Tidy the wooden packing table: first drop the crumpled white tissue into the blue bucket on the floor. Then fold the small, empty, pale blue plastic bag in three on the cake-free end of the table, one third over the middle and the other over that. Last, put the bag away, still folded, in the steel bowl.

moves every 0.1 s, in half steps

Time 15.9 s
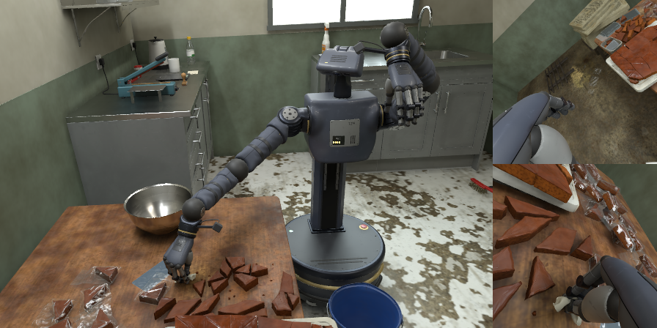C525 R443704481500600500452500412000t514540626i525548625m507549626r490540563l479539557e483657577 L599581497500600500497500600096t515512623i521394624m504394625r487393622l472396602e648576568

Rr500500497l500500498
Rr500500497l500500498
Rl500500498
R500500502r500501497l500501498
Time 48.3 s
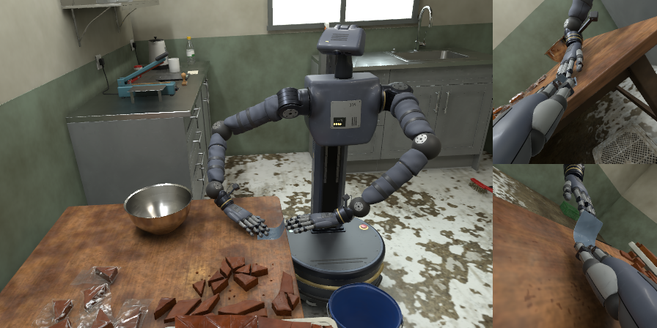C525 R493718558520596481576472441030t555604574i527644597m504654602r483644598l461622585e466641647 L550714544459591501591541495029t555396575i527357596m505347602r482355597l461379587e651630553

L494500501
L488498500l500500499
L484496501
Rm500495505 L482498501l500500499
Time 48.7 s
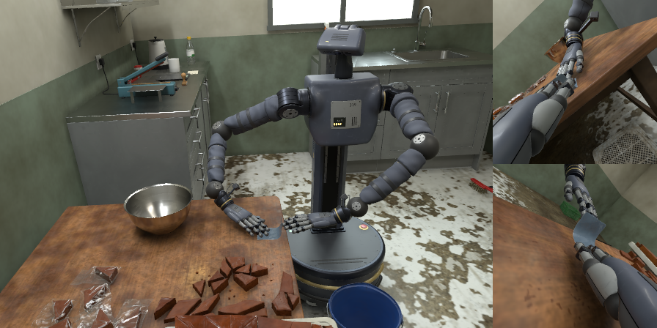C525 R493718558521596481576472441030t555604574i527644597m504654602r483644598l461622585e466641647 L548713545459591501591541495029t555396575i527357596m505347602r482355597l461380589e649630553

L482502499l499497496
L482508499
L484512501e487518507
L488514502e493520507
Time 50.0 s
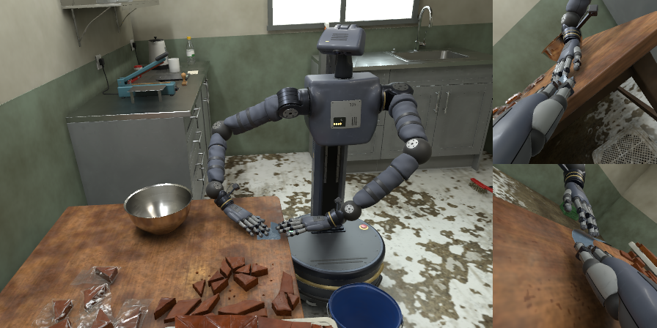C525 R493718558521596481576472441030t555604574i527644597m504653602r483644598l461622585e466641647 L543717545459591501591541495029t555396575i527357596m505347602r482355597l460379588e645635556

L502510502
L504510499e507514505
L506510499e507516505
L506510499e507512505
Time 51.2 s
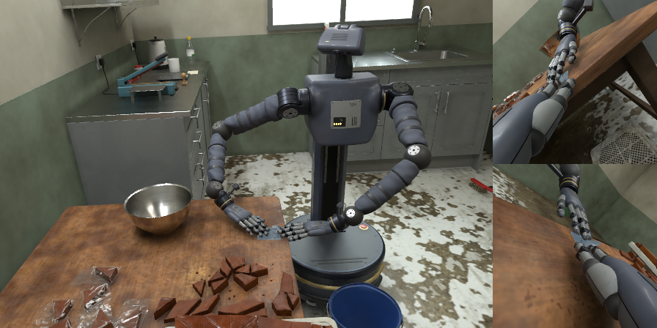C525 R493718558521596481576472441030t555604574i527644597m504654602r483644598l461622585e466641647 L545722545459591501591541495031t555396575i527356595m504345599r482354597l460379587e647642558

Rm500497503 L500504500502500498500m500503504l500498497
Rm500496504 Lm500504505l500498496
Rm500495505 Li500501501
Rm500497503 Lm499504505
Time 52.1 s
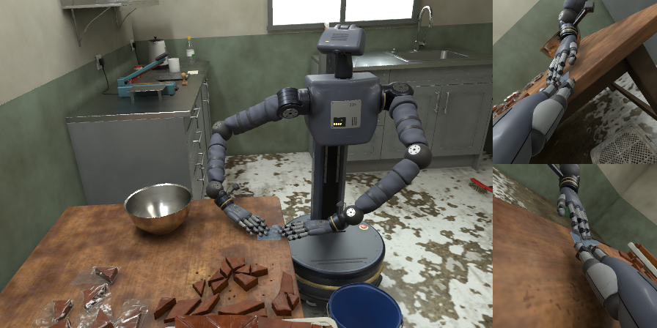C525 R493718558521596480575471441030t555604574i527644597m505652604r483644598l461622585e466641647 L545721545459591502591541495029t555396575i527358598m504347602r482355598l460379587e647641558

Rm499499499 L508500498i500499499m500504504
Rm499500498 L508502500m500503503l500499499
Rm499501497 L506502499i500498498m500503503
Rm500502496 L506504499i500498498
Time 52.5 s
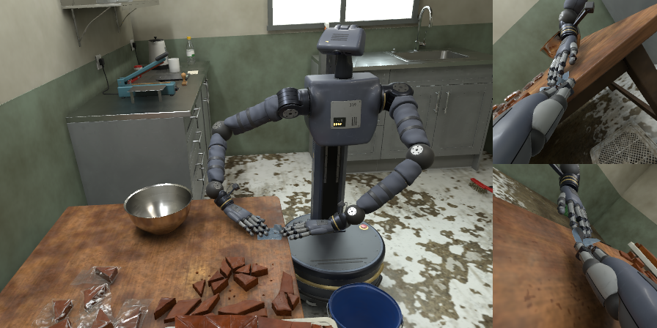C525 R493718558521596480575472441030t555604574i527644597m504653602r483644598l461622585e466641647 L546721545459591502591541496029t555396575i527358599m504347603r482355598l460377586e649641558

Rm500503494 L504506499i500497497m500503502l500500499
Rm500504493 L502508500i500497496
Rm500505491
Rm499505491 Ll500501500
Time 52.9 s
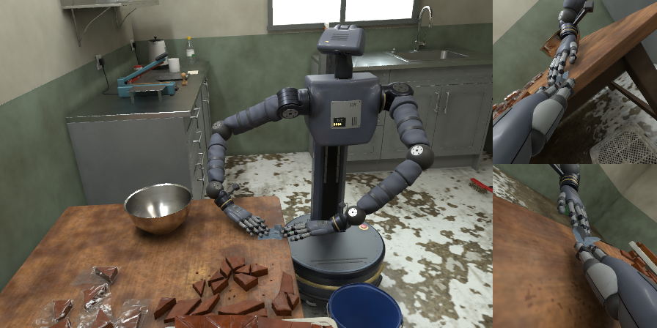C525 R493718558520596481576473441032t555604574i527644596m504656599r483645598l461622585e466641647 L547722544459591502591541496030t555396575i527355596m504346600r482355597l460379588e649642558

Ri499499501m500501498 Lm500505505
Rm500499502r499500500 Lm500505506l500497496
hold
hold
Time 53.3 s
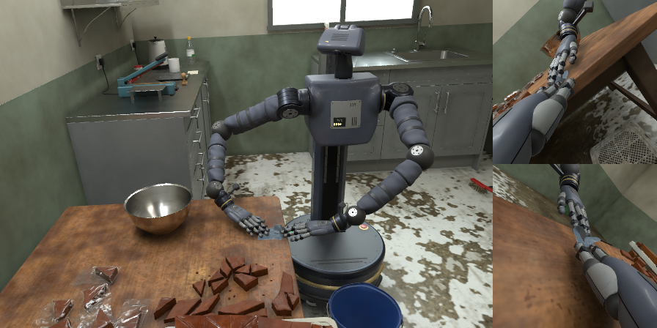C525 R493718558520596481576473441031t555604574i527644596m504656599r482645598l461622585e466640647 L547722544459591502591541496031t555396575i527355596m504346601r482355597l461380589e650642558

Rm500499501
Lm500505506
Ri500499501m500498502 L500498502
Rm500498502 L500492502m500506507l499498497
L498486500
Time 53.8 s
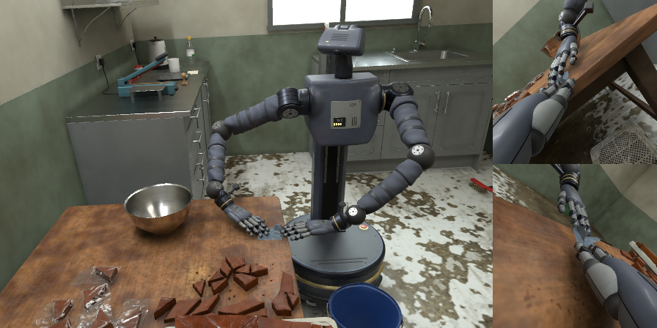C525 R493718558520596481576473441031t555604574i527644596m504655600r482645598l461622585e466640647 L547721545459591502591541496030t555396575i527355595m504348603r482355597l461379588e650641558

Ri500499501m500498502 L498484500m501504504
Rm500498503 L496484501m501502502
L494486501m500497496
Rm500497503 L496490501m500495495
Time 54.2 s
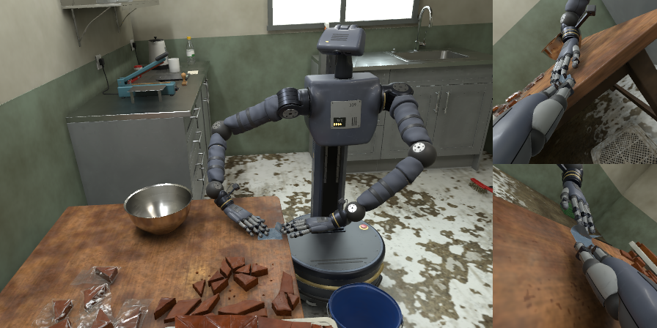C525 R493718558520596481576473441031t555604574i527643597m504655601r482645598l461622585e466640647 L546718545460591502591541496028t555396575i527355595m505351606r482355597l461380588e650638556

hold
Rm500497503 Lm500498498
hold
hold
Rm500497504 L504496499
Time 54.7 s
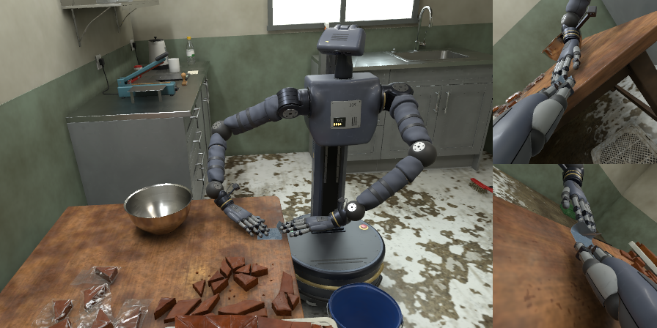C525 R493718558520596481576472441030t555604574i527643597m504654601r482645598l461622585e466641647 L546717545460591502591540496030t555396575i527355595m505347602r482355597l461380588e650638556

L508492498
Rm500496504 L510488498
L510488500
Ri500501500 L508488500
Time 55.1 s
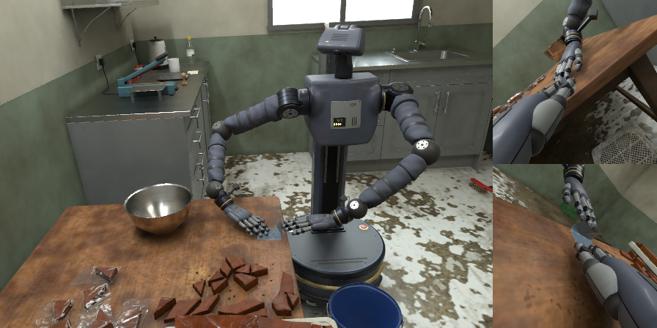C525 R493718558520596481576472441030t555604574i527643597m504654601r482645598l461622585e466641647 L548715545460591502591541496030t555396575i527355595m505347602r482355597l461380588e652636555

L506488499
Rm500496504 L502490500
Ri500501499 L498494500
Ri500501498
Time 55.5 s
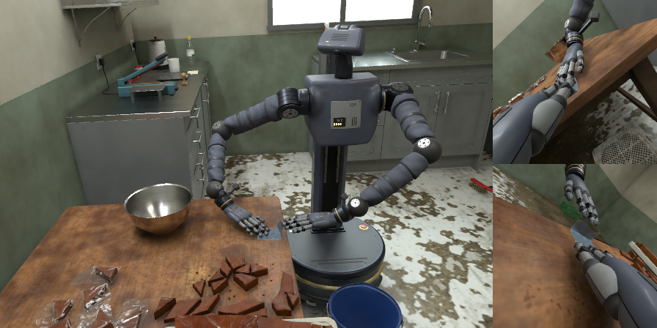C525 R493718558520596481576472441030t555604574i527644596m504653601r482645598l461622585e466641647 L548713544459591502591541496030t555396575i527355595m505347602r482355597l461379588e653634555

Rm500496505
hold
Ri500501498
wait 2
L496502501
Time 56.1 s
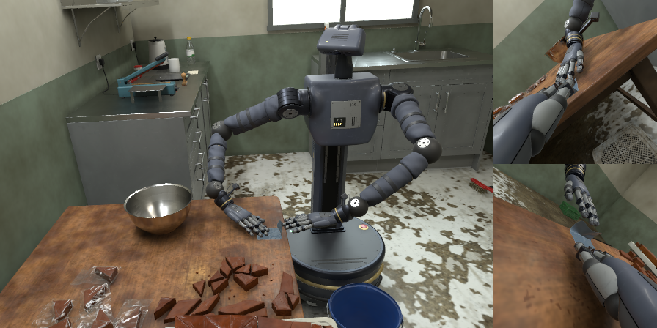C525 R493718558521596481576472441029t555604574i526643598m504653602r482645598l461622585e466641647 L548713544460591502591541496030t555396575i527355595m505347602r482355597l461379588e653634555

Rm501497504 L492504502
Ri501502496 L488508500
Ri501502496 L486510501
Ri501502495 L484510501
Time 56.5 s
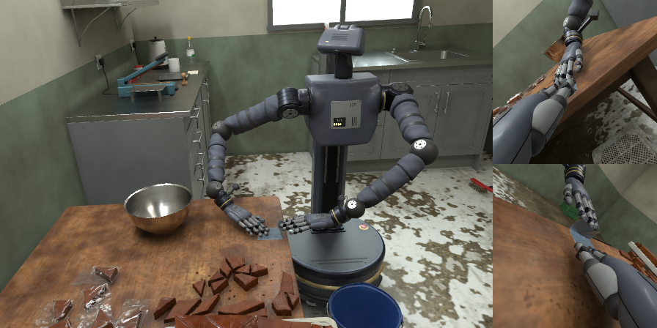C525 R493718558521596481575472441030t555604574i527643598m505654602r482645598l461622585e466641647 L546715545460591502591540496030t555396575i527355595m505347602r482355597l461379588e651636555

Ri501503494m500496504 L484510499
Ri500501497 L486512501
Ri499499502 L490514500
R500502500i499499503 L492514500
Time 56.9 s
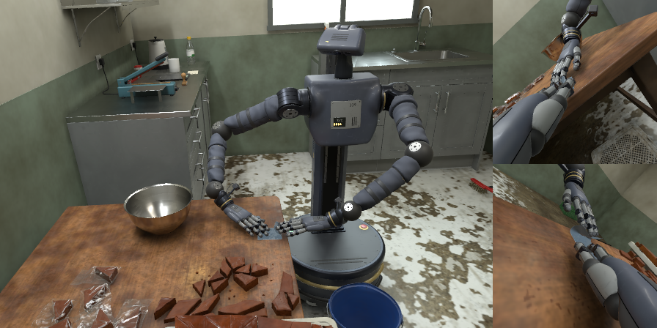C525 R493718558521596481575472441031t555604574i527645594m505654602r482645598l461622585e466641647 L543717545460591502591541496030t555396575i527355595m505347602r482355597l460379588e647638556

Ri500499503 L494510499
L498506500
Ri500499501 Le505510503
hold
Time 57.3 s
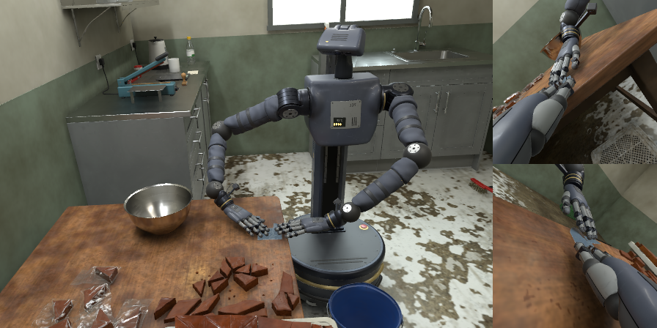C525 R493718558520596481576472441030t555604574i527643597m505654602r482645598l461622585e466641647 L542719545459591502591541496030t555396575i527355595m505347602r482355597l460379588e646640557

hold
Rm499496504
hold
L502504500
L504508499l500500499
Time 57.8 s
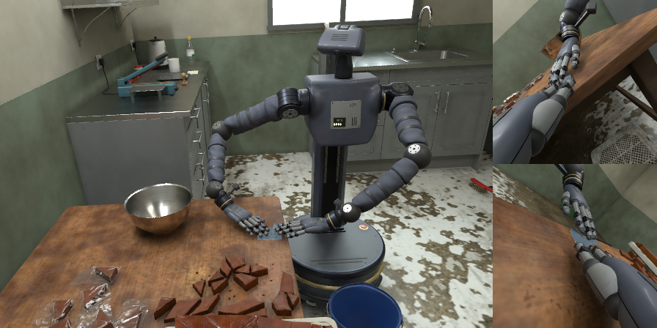C525 R493718558520596481576472441030t555604574i527643597m504653602r482645598l461622585e466641647 L542719545460591502591541496030t555396575i527355595m505347602r482355597l460379587e647640557

Rm500496505 L506510499
L506508499l500500499
L504508501l499497496
L504510501
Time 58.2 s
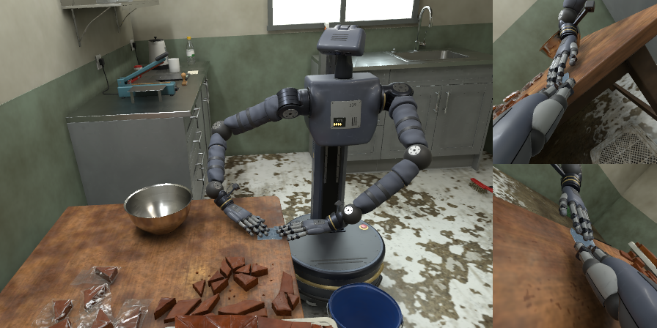C525 R493718558520596481576472441030t555604574i527643597m504654602r482645598l461622585e466641647 L544721545459591502591541495030t555396575i527355595m505346602r482355597l461380589e647642558

L502512500
L500512498
L500512500e500516508
L500514500m499502502l500498497
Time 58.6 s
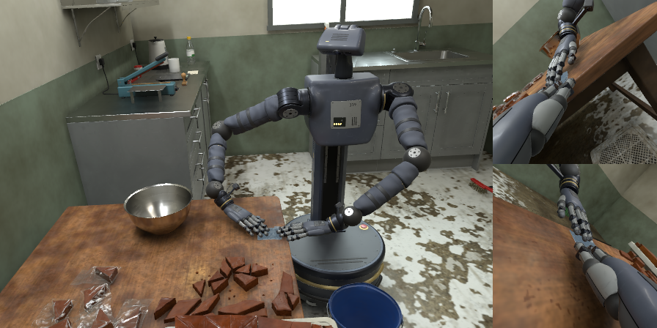C525 R493718558520596481576472441030t555604574i527643597m504653602r482645598l461622585e466641647 L544722545458591501591542495032t555396575i527354594m505344599r482354596l460378587e648645559

Li501500500m499503503l500498496
Rm500496504 Li501501500
Lm499504505r500503503l499498496
Li500501501l499499496
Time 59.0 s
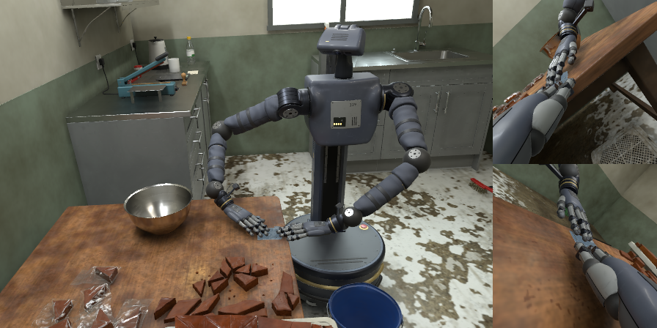C525 R493718558520596481576472441030t555604574i527643597m504653602r482645598l461622585e466641647 L543723545457590501590543495032t555396575i527354595m505345599r482354596l461378586e648646560

Rm500496504 L502510500i500501500m499505506r500503504
Li500501500l500500499
L502508500i500501499r500504504l500501502
R500496500 L502502500500500492500i501500498m499506507r500504504
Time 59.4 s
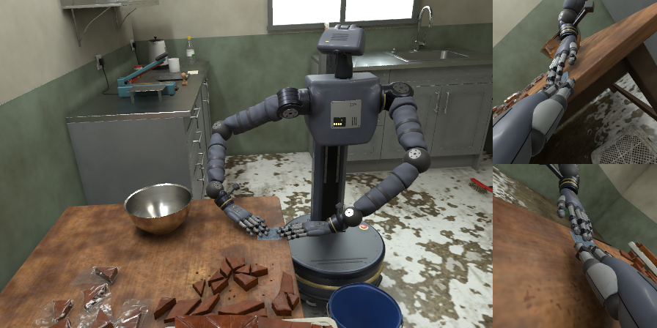C525 R493718558520596481576472441030t555604574i527643597m504653602r482645598l461622585e466641647 L543722545457590502590543495031t555396575i527355595m504345600r482354596l460377585e648646560

R500486500 L504498499500500488500i501499496l500500501
R500474498 L506494499499500486500i501497494
R500468498500502500500m500501499 L504492499500498488500i500500498m499506506r501503504e491468485
R496476501499506496500m500503497 L502496502500492490500i499502503e498482492
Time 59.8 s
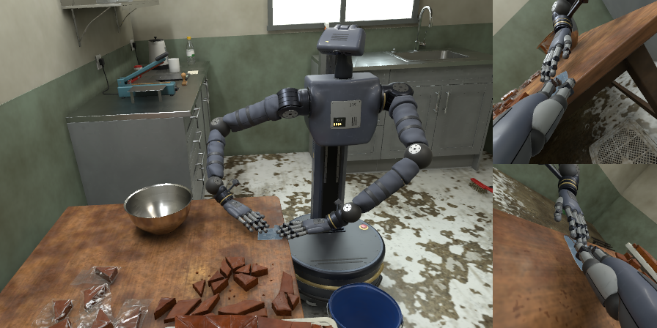C525 R492713558520596481575472440029t555604574i527643597m504651605r482645598l461622585e465637648 L544720545463593501593537496031t555396575i527354592m504347602r482356599l460377585e647640557

R493484503496510491500m500503497 L501500504501484494500i499504506
R486486503495516485500m500502498 L499502504501476494500i500502504r500501501
R482484503495522483500 L497502507501472494500
R486486503495528485500 L495504507501468496500
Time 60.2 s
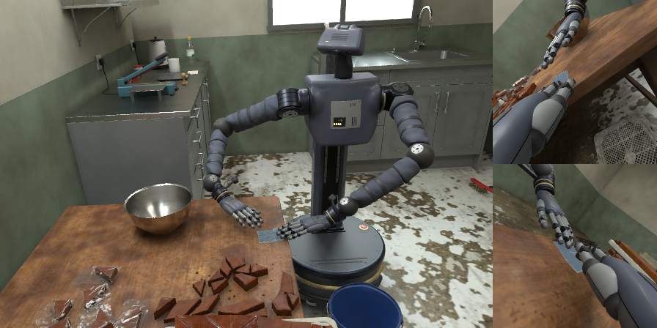C525 R489709558527593474562462431030t555604574i527644597m504653602r482645598l461622585e467639654 L544720546466594495593535513029t555396575i527356597m504347602r483357599l460377585e649640557

R494488501496532489500 L493504507502464498500e509528513
R500492500497534494500 L489504508502462498500r499500500e503536518
R504494499498536500500 L487504509501464496500m499503504r500500499e493534518
R506494499500536500500 L487504507501464496500r500499499e485534519
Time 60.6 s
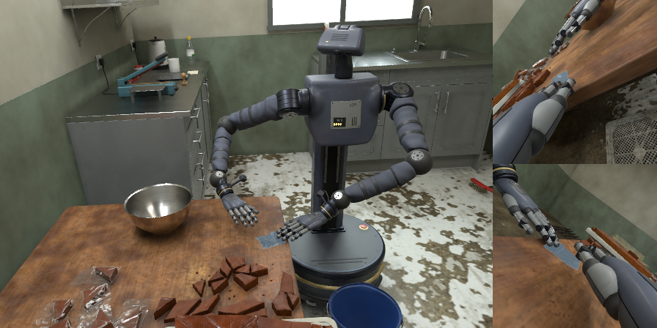C525 R489707558522591465540459418030t555604574i527644597m504653602r482645598l461622585e471640663 L541720547469594486586534537030t555396575i527356597m504347602r482356598l460377585e650648561

R506494497500534500500 L485504505500464498500r500499499e482536524
R506494497500534500500 L482504503500464500500e478546533
R506494497500536500500 L480504504502464498500e473554542
R506494497500536500500 L480504502502462498500e468556547
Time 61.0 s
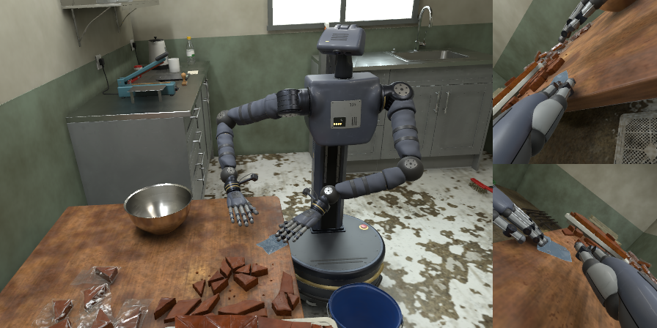C525 R490706557514591461520459411030t555604574i527644597m504653602r482645598l461622585e471634666 L538720548472594479575535556030t555396575i527356597m504347602r482355598l460377585e647658568

R506496497500534500500 L478504500502464498500e461554552
R506496497498532500500 L479504498502466498500e459550553
R504496497500530502500 L479504498502468498500e457540551
R502496500500524502500 L484504499500474498500e462530544
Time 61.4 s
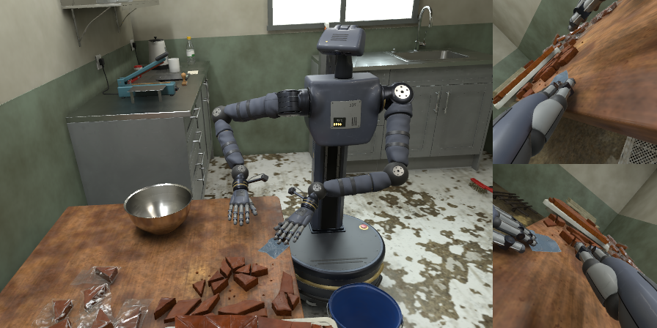C525 R491705557503591459496459409030t555604574i527644597m504653602r482645598l461622585e466628661 L533720547479594473557534574030t555396575i527356597m504347602r482355598l460377585e638668579

R502498500500518500500e499504496 L489504498500482498500e472520534
R502498498500510500500 L496498499m500504504e486514521
L500492498e496508513
L502484502500498500500e502506510
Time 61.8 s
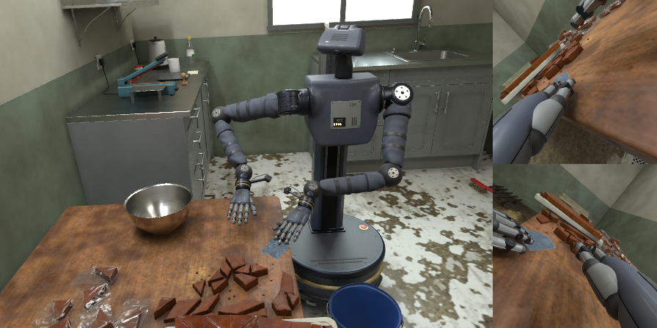C525 R491704556500591459490459409030t555604574i527644597m504653602r482645598l461622585e466628660 L532719547481594471553534577028t555396575i527356597m504350605r482355598l460377585e635672584

L503476506m500501501e505506507
R500500502 L506470511m500498497e509504502
L512468510500502500500m500497496
L523474504500506500500m500497497
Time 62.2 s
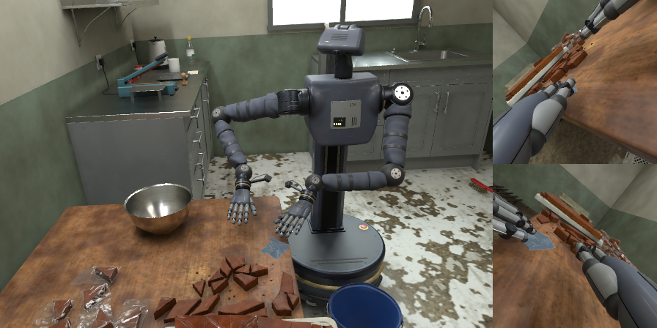C525 R491704556500591459490459409030t555604574i527644597m504653602r482645598l461622585e466628661 L534712549480594471554535577029t555396575i527356597m504348603r482355598l460377585e637673585

R502500500 L540482494500512500500
R513500495500508500500e501512494 L557480489500520502500
R526498489502516500500e502526487 L575474486498524502500
R539496482502522500500 L586476481498524500500
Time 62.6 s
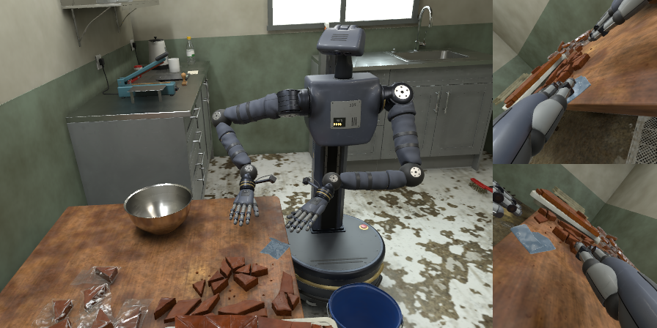C525 R494704555498591459484460410030t555604574i527644597m504653602r482645598l461622585e466631659 L545708547476593473563536569030t555396575i527356597m504347602r482355598l460377585e654670579

R550496482504528501500 L592484478500522500500e606458471
R553496482504534501500 L593492476502518500500e604452480
R555496479504536501500 L595500474502514500500e598454489
R559496478504536501500 L595502474502514500500e591452497
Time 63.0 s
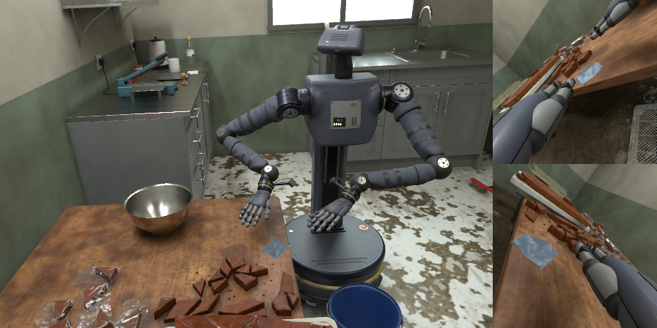C525 R506704551487593464460462416030t555604574i527644597m504653602r482645598l461622585e470647651 L568706541472593477573536559030t555396575i527356597m504347602r482355598l460377585e676661575

R561498478504536501500 L593502474502514498500e587446499
R569500478504534499500 L592502472502512498500e580442501
R578504481506534499500 L592502472502512500500e574440502
R582506484506536499500 L587502475500512500500e564438504
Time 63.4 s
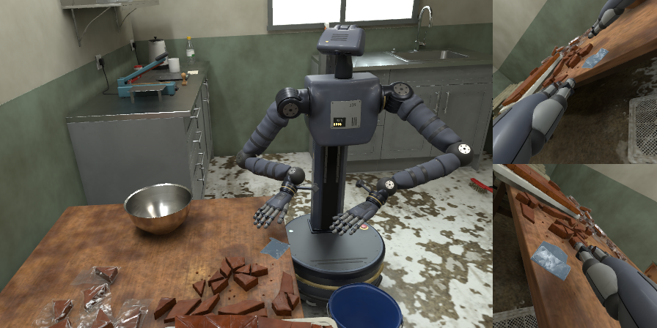C525 R522704546479594473439466429030t555604574i527644597m504653602r482645598l461622585e492674642 L588706535471594480578535551030t555396575i527356597m504347602r482355598l460377585e694648575

R582506484504536499500 L577502479500512500500e551440502
R579506487504532497500 L560502482502510500500e535452499
R571506488504530497500e616542457 L542502488e522464498
R555504491504524499500e598526471 L523500493500502498500e510480498
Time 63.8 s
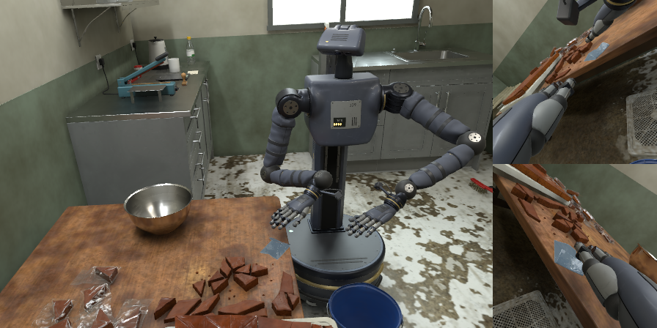C525 R538705544475595481423468445030t555604574i527644597m504653602r482645598l461622585e519687630 L600707532470594482581535547030t555396575i527356597m504347602r482355598l460377585e703638576

R542504494504516499500e574514484 Le502492500
R520502496502508500500e542506494 L500500500
hold
R500502500
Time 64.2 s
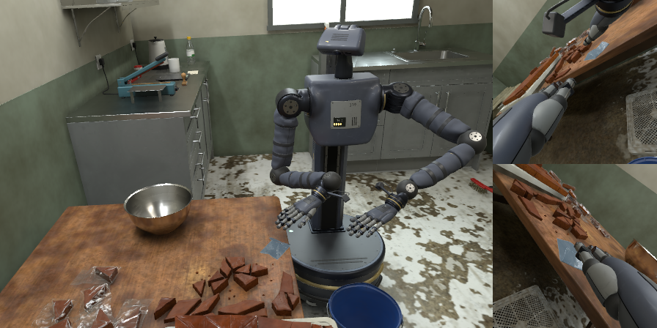C525 R542706543474595483420469449030t555604574i527644597m504653602r482645598l461622585e529689628 L601706532470594482582534547030t555396575i527356597m504347602r482355598l460377585e703637576

hold
L500500498
R500508498502502500500 L501502494500504500500
R500516498 L500504488500508502500
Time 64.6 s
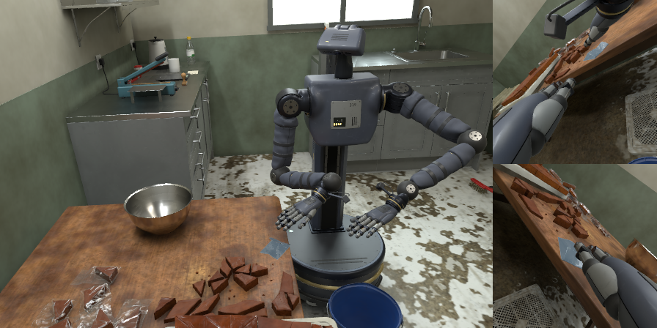C525 R542707543474595484420470449030t555604574i527644597m504653602r482645598l461622585e530689628 L601707531470594483582535545030t555396575i527356597m504347602r482355598l460377585e703636575

R501524496504502501500 L502506477500512502500
R503528495506504501500 L503508471500514500500
R503524495504504501500 L502510469500514500500
R502520498 L503508473500514502500
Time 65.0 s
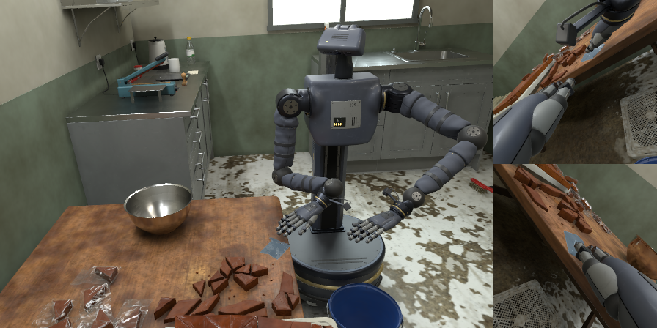C525 R543712542473595488419470450030t555604574i527644597m504653602r482645598l461622585e532689627 L601709525467594486586535536030t555396575i527356597m504347602r482355598l460377585e698630568

R500520498502500500500 L502506479500512502500
R498522498 L501504484500508500500
R497522496 L500502492
R497518496
